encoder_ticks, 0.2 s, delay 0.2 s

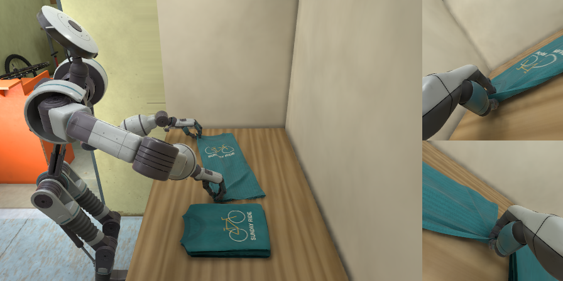R joints 109 45 -127 120 -160 67 -68, 642 -168 27, 11 -2 -99, 98 -13 11, 0, tips 22 52 151, 28 71 154, 6 68 153. L joints 5 24 16 116 26 -38 2, 615 442 27, 49 3 -87, -87 -6 -49, 0, tips 25 -51 152, 33 -71 155, 6 -70 154. Torso joints 499. Base. Camera 472 -1373 994, 11 87 -48, 99 -13 -1
3292,2558,602,3408,228,2810,1277,0,22,52,151,28,71,154,6,68,153,2104,2321,2226,3371,2347,1613,2069,0,25,-51,152,33,-71,155,6,-70,154,499,0,0,2048

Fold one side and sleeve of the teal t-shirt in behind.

3295,2558,603,3406,239,2806,1271,0,24,74,141,29,53,146,6,61,150,2065,2275,2254,3419,2297,1603,2083,0,25,-75,142,30,-50,146,7,-61,150,499,0,0,2048
